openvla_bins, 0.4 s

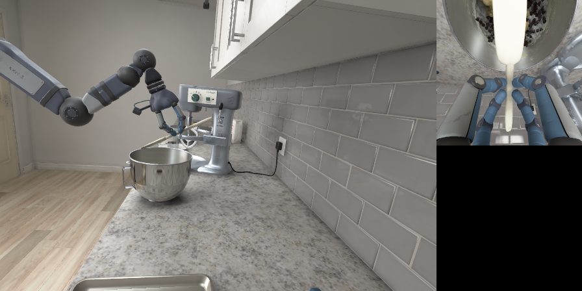R -149 -52 792, 35 88 32, 46 -46 76, 18, tips 0 -16 144, 17 0 144, 0 17 144, -17 -1 144. Base. Camera 396, 9 -97 -22

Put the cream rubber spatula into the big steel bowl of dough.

127 158 139 132 129 118 5 128 128 128 128 128 128 128 128 128 128 128 128 128 128 128
